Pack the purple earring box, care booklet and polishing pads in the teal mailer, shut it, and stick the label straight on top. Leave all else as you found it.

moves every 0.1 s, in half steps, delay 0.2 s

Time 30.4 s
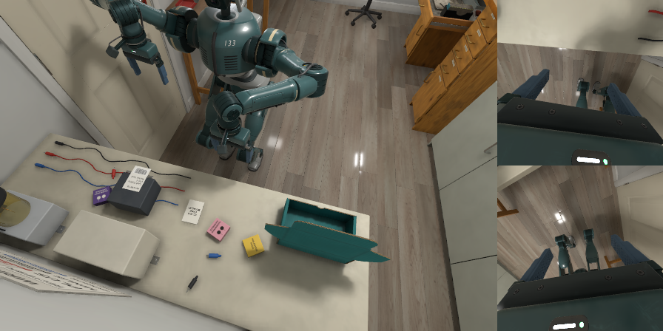C559 R414638425499600500409499541110e372597486 L487663359500600500409500542110e550620399

hold
R500498500 L500496500
R500490500e500490500 L500490500e500490500
R500478500e500478500 L500478500e500478500
R500468500e500466500 L500468500e500466500
R500460500e500460500 L500460500e500460500
R500450500e502456499 L500452500e498456501
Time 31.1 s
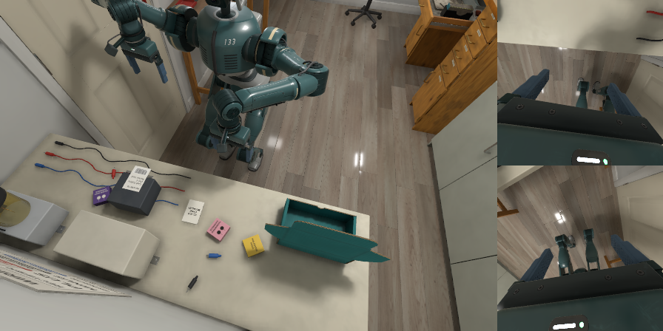C559 R414636425499600500409499541110e372594486 L487660359500600500409500542110e550618399

R500448500e502456499 L500448500e498456501
R500454500e500458500 L500454500e498458501
R500460500e500458500 L500458500e500458500
R500460500e500458500 L500460500e500458500
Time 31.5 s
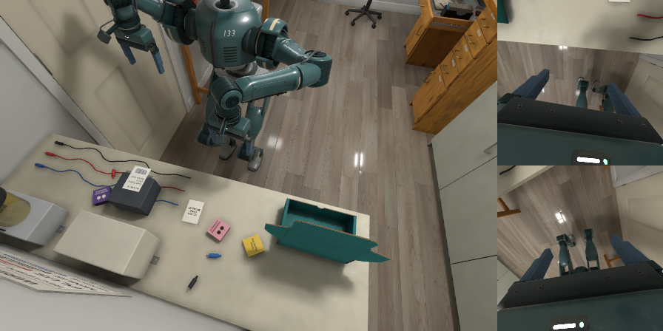C559 R414626425499600500409499541110e372585486 L487651359500600500409500542110e550609399

R500458500e500458500 L500458500e500458500
R500456500e500458500 L500456500e500458500
R500458500e500458500 L500458500e500458500
R500458500e500458500 L500458500e500458500
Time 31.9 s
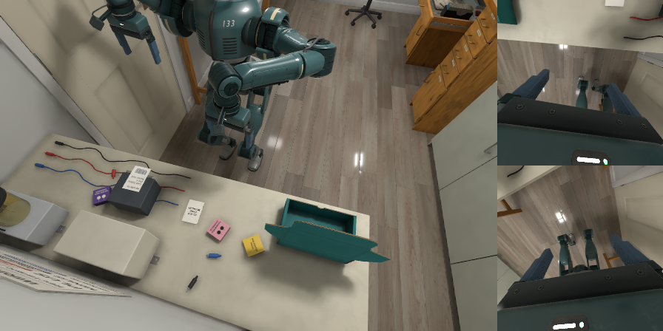C559 R414617425499600500409499541110e372576486 L487642359500600500409500542110e550600399

R500460500e500458500 L500462500e500458500
R500458500e500458500 L500458500e500458500
R500462500e498460501 L500460500e500460500
R500460500e500460500 L500460500e500460500
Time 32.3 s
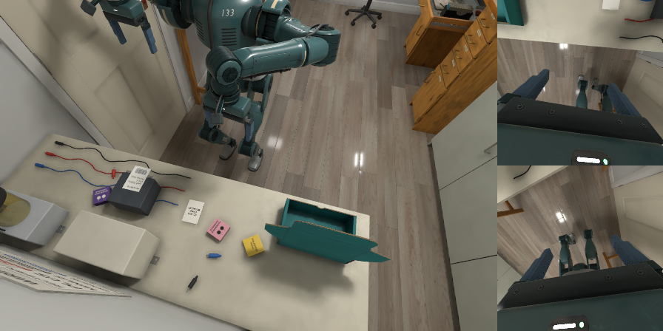C559 R414608425499600500409499541110e372567486 L487632359500600500409500542110e550591399

R500460500e500460500 L500460500e500460500
R500460500e500460500 L500460500e500460500
R500460500e500458500 L500458500e500458500
R500460500e500458500 L500460500e500458500
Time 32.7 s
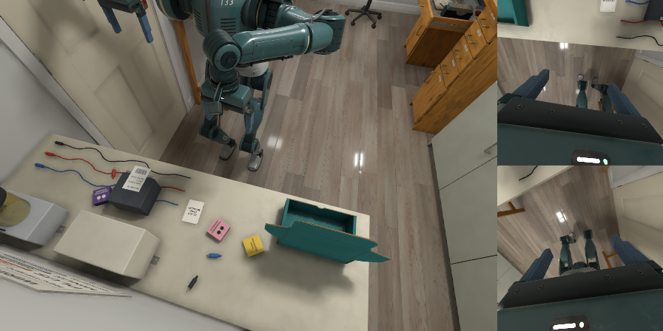C559 R414599425499600500409499541110e372559486 L487624359500600500409500542110e550582399

R500458500e500458500 L500460500e500458500
R500458500e500460500 L500460500e500460500
R500462500e498462501 L500462500e502462499
R500472500e496462499 L500470500e502464499
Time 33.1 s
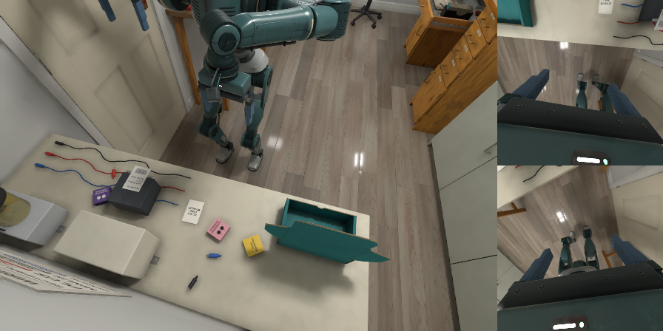C559 R414590425499600500409499541110e372550486 L487615359500600500409500542110e550574399

R500482500e496472501 L500482500e502474499
hold
hold
hold
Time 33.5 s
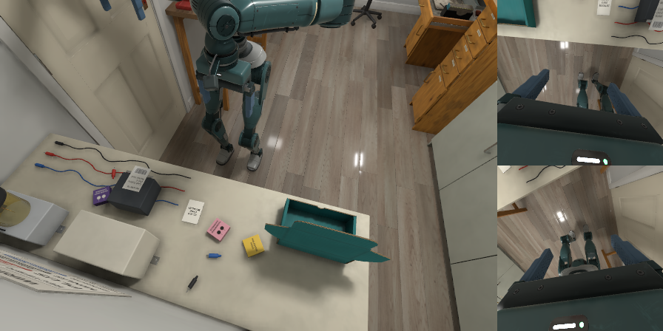C559 R414584425499600500409499541110e372542486 L487609359500600500409500542110e550566399

hold
hold
L500498500
B505503502
B513509504
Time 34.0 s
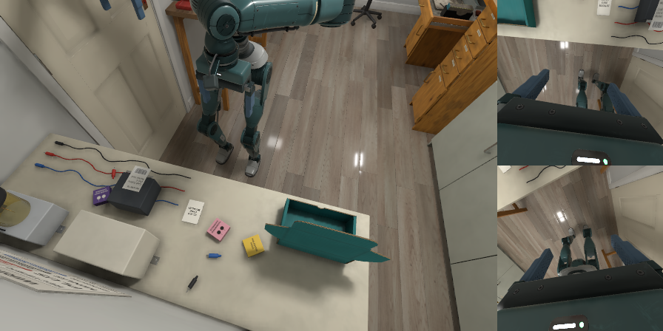C559 R414584425499600500409499541110e372542486 L487609359500600500409500542110e550566399

B522516508
B530522511
B538527513
B544531515
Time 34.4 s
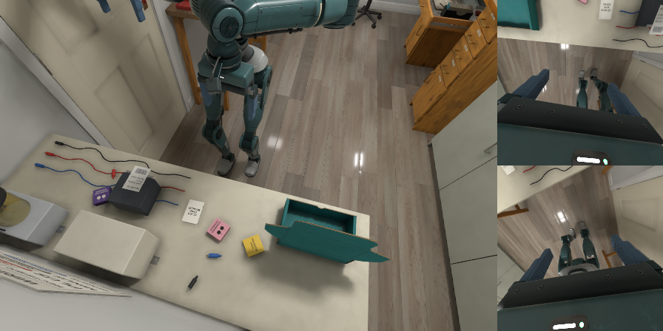C559 R416584419499600500408499540110e373542479 L490608354500600499409500541110e553566394

B548534517
B550535518
B552536518
B551536518
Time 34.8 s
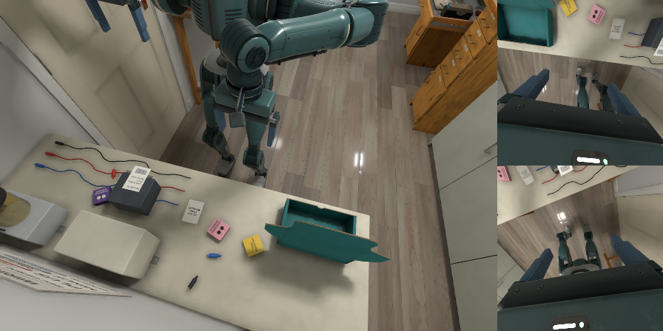C559 R424584394499600500407499536110e379542452 L501609333500600500407500537110e562566375

B549535517
B544532515
B539528514
B531522512
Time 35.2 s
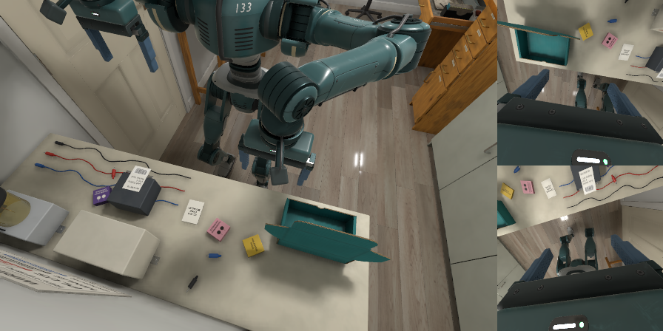C559 R435584365499600500405499531110e387542421 L515609307500600500405500532110e574566354

B524516509
B515510505
B507505502
hold
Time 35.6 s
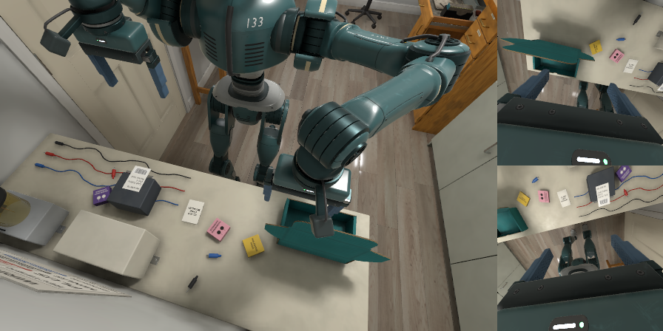C559 R444584346499600500404499528110e393542400 L526609292500600500404500528110e582566340

hold
hold
hold
hold
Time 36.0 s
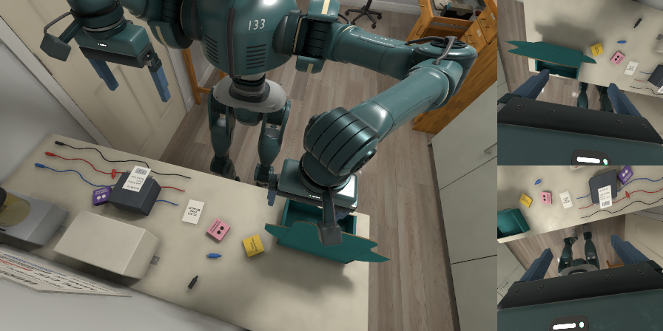C559 R445584345499600500404499527110e394542398 L527608290500600500404500528110e583566339

hold
hold
L498500501
L490504501501498504500
L473508506503494511500
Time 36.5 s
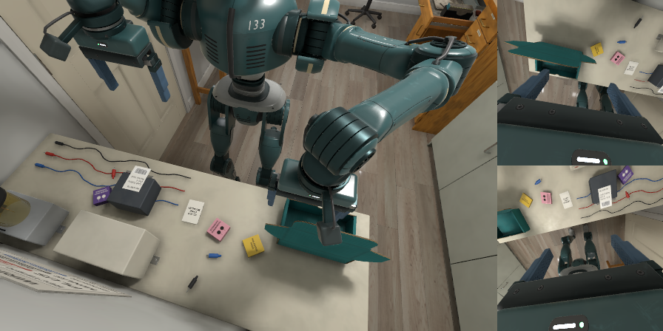C559 R445584345499600500404499527110e394542398 L527609290500600500404500528110e583566339

L451510511506490519500e492504494
L432514516509486524500e488504493
L415514522516480531500e483504491
L395512527522472539500e482510489
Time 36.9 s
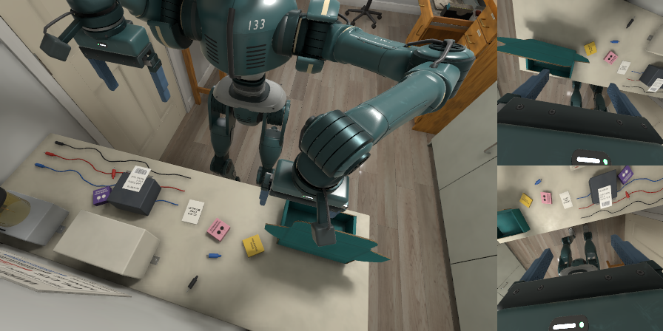C559 R445584345499600500404499527110e394542398 L521610291492600502403492524110e582567338

L380504532528466544500e479514487
L369496538537460547500e477518486
L360484540549452550500e474520485
L357470537559446551500e472524483
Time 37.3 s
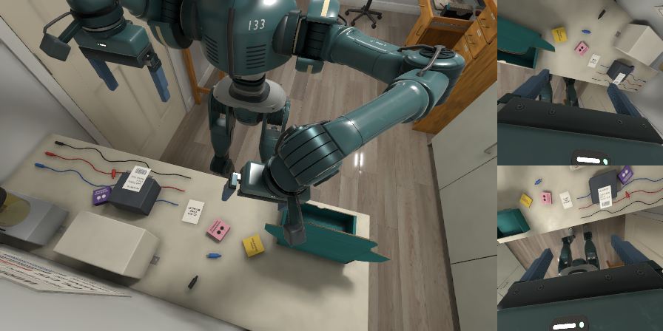C559 R445584345499600500404499528110e394542398 L500612297465593512406465502110e578569336

L359460530569440550500e470524484
L366452520583436546500e471528486
L374448505594434542500e469530486
L385448487604432540500e466538485
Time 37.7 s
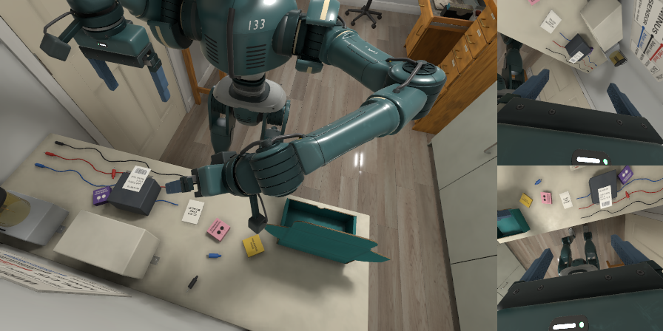C559 R445584345499600500404499527110e394542398 L470607304428565525433445450110e572573332

L402460467612430533500e467538487
L420478451619432529500e467538489
L436500440623432526500e470536492
L449528434625434521500e464538492
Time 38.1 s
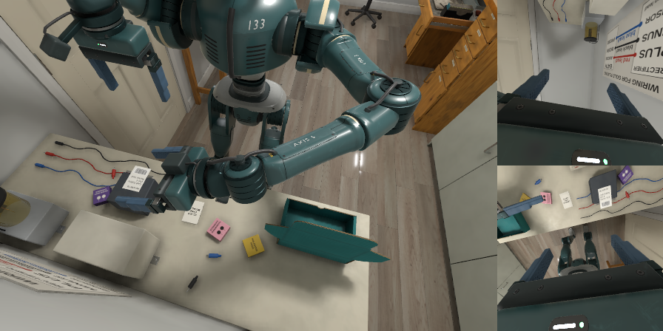C559 R445584345499600500404499527110e394542398 L446597302404525516482492402110e564580329

L462556436624436517500
L476578442621438512500
L487598458617442508500
L496610474608446505500
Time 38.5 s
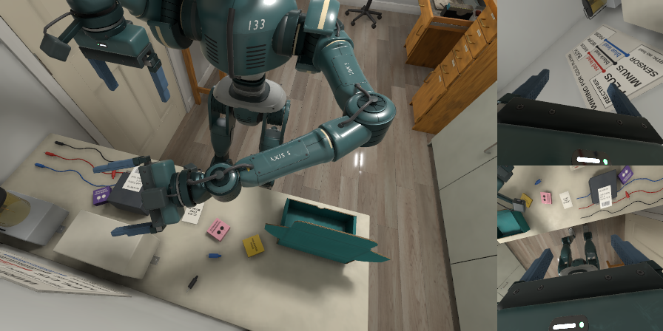C559 R444584345499600500404499528110e394542398 L434602289402510482519573434110e557587328

L502616493600448499500
L507614508591452496500
L511606522579458493500
L514592527569462492500
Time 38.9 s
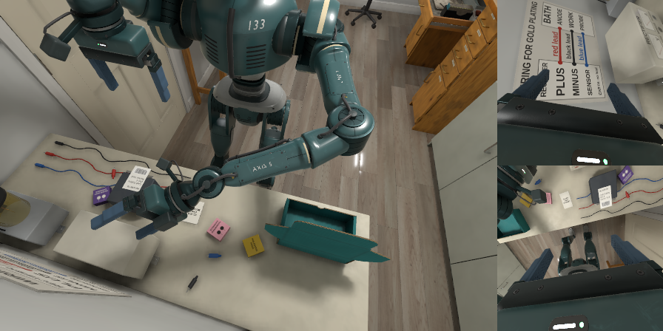C559 R445584345499600500404499527110e394542398 L433624283414531460526595517110e551594327

L514578531556468491500
L511562530544476493500
L508544525532482495500
L505528517520488496500
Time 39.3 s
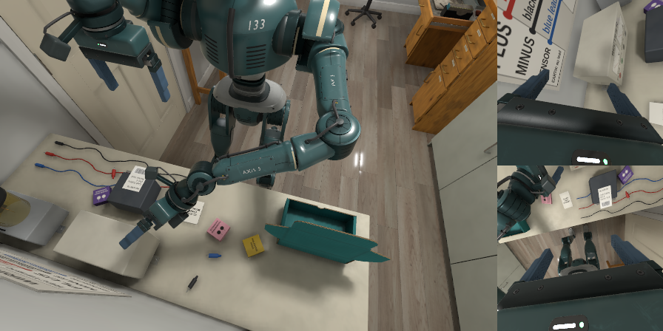C559 R445584345499600500404499527110e394542398 L436644288428556460518571568110e547599328

L503512510510496497500
hold
hold
hold
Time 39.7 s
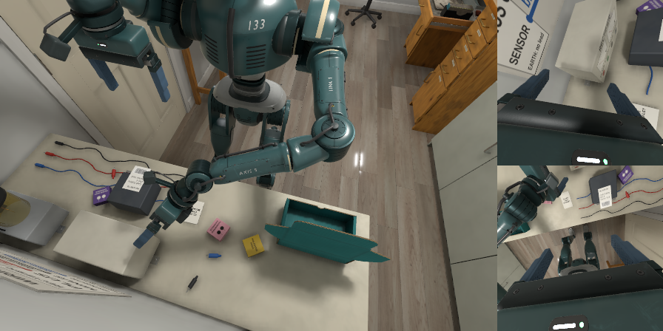C559 R445584345499600500404499527110e394542398 L437651292433565464513558580110e546601328

R502500499
R508504500502504493500
R519508501504508484500
R532512501506512473500
R544512499507518462500
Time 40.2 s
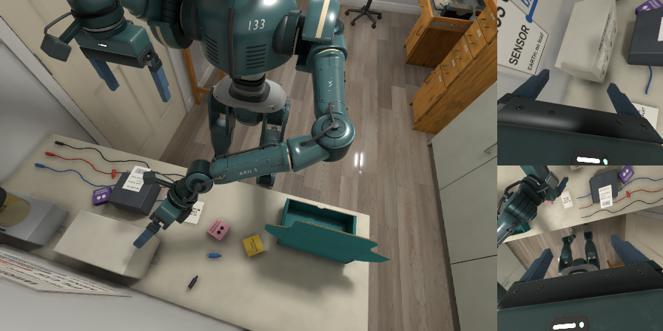C559 R445584345501600501404501528110e394543398 L437651292433565464513558580110e546601328

R556508498513526452500e479526498
R565500495518536442500e475532499
R568488490526544436500e470540499
R568472484534550427500e466550498
